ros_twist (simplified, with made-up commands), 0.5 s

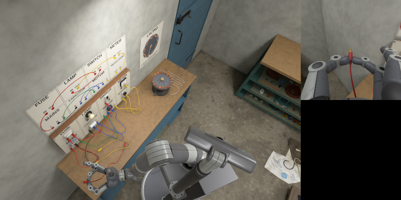R 164 608 1179, 20 98 0, 98 -20 -1, 5, tips 0 -15 159, 30 95 176, 0 12 161, -30 107 171. Base. Camera -119 443 2381, 47 -26 -85, -38 -92 7

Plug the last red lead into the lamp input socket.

twist: {linear: {x: -0.071, y: 0.078, z: 0.039}, angular: {x: 0.08, y: -0.01, z: 0.44}}
gripper: {position: 0.000}
thumb: {thumb_x: 0.000, thumb_y: -0.004, thumb_z: 0.000}
index: {index_x: 0.000, index_y: -0.002, index_z: 0.002}
middle: {middle_x: 0.000, middle_y: 0.002, middle_z: 0.004}
ring: {ring_x: 0.000, ring_y: 0.000, ring_z: 0.000}
cmd_vel: {linear: {x: 0.000, y: 0.000}, angular: {z: 0.000}}
